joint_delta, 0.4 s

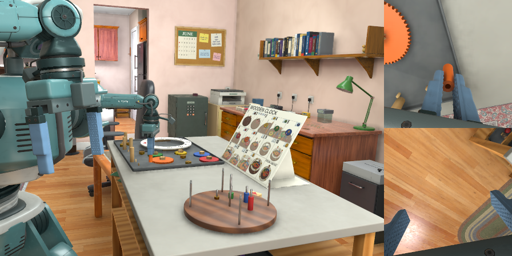R joints 140 51 -109 118 -60 91 -117, 363 -199 282, 12 0 -99, 0 100 0, 110. L joints 92 139 -92 113 -92 90 -14, 89 597 79, -1 1 -100, 21 -98 -1, 14. Torso joints 323. Base. Camera 718 -620 424, -34 92 -17, 94 35 3

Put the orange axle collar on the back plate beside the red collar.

R500500500500500500500500 L503396536576525535685486 B500500500
